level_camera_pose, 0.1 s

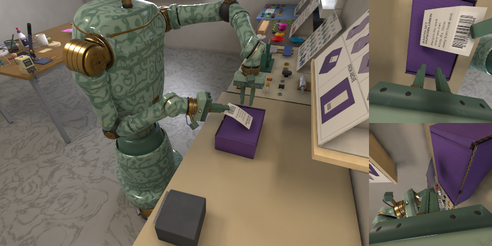R 128 476 665, 97 23 11, -24 97 11, 0. L 224 492 728, -1 100 -10, -90 4 43, 24. Base. Camera 1360, -4 63 78, 100 7 0
R532619416597523511476597511000 L556623432499600490410504543024 B500500500

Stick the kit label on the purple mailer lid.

R533621416597523511476597511000 L556623432500600490410504543024
